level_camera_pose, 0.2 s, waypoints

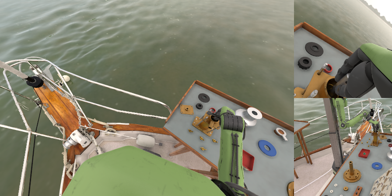R 440 579 244, 12 99 10, 70 -16 70, 7, tips 15 33 124, 24 52 126, 7 58 125, -11 42 56. Base. Camera 772, 0 83 55, 100 0 0
R610645311512599510570484570007t500500500i500500500m500500500r500500500 B500500500

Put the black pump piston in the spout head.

R610647311511599511570484570000t501510497i499496498m500495498
